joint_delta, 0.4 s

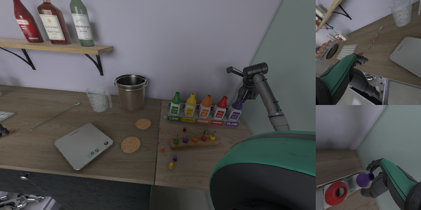R joints -7 61 55 88 23 -99 46, 278 -759 164, 0 0 -100, 2 -100 0, 61, tips 13 9 125, 24 85 126, 6 85 125, -10 41 62, -21 40 57. L joints 47 21 -15 104 22 -102 19, 572 207 153, 0 0 -100, -100 0 0, 96, tips 15 12 123, 21 -106 124, 4 -106 125, -13 -107 122, -28 -104 102. Torso joints 261. Base. Head -36 29. Camera 121 -53 474, 66 -51 -56, -58 -81 6

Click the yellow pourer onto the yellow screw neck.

R503505500498501496499501t502499500i499501501m500498499r500500504l500500501 B500500500
